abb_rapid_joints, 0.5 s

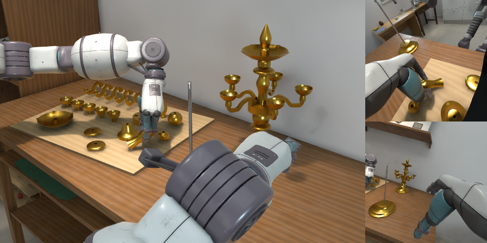R joints 28 44 34 112 85 -79 -9, 603 -498 277, 29 43 -86, 88 23 41, 119, tips 21 -14 152, 30 130 154, 6 130 155. L joints 85 35 -62 77 97 -92 -65, 728 173 61, -15 17 -97, 27 96 12, 16, tips 22 -33 153, 23 -83 154, 9 -56 79. Torso joints 470. Base. Camera 236 -939 664, 44 79 -42, 86 -50 -3
T_ROB_R: MoveAbsJ [27.8,44.4,34.4,112.2,84.8,-78.6,-9.0], vmax, fine, tool0;
T_ROB_R: g_MoveTo 119.0;
T_ROB_R: Set_thumb [21.3,-13.6,151.9];
T_ROB_R: Set_index [29.9,129.6,153.6];
T_ROB_R: Set_middle [5.7,130.3,154.5];
T_ROB_L: MoveAbsJ [85.2,35.5,-61.8,76.6,96.6,-92.5,-65.2], vmax, fine, tool0;
T_ROB_L: g_MoveTo 15.7;
T_ROB_L: Set_thumb [21.6,-33.5,152.8];
T_ROB_L: Set_index [22.8,-83.2,154.4];
T_ROB_L: Set_middle [8.7,-55.9,78.6];
Set_torso [470.0];
Set_base [0.0,0.0,0.0];

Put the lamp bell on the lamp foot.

T_ROB_R: MoveAbsJ [27.7,44.4,34.5,112.2,84.8,-78.6,-9.0], vmax, fine, tool0;
T_ROB_R: Set_thumb [21.2,-13.5,151.9];
T_ROB_R: Set_index [30.0,129.5,153.6];
T_ROB_L: MoveAbsJ [83.6,36.2,-58.5,80.7,92.3,-82.1,-69.6], vmax, fine, tool0;
T_ROB_L: g_MoveTo 0.6;
T_ROB_L: Set_thumb [25.0,-55.5,146.7];
T_ROB_L: Set_index [26.2,-61.8,147.5];
T_ROB_L: Set_middle [8.7,-56.0,78.7];
Set_base [0.0,-0.1,0.0];
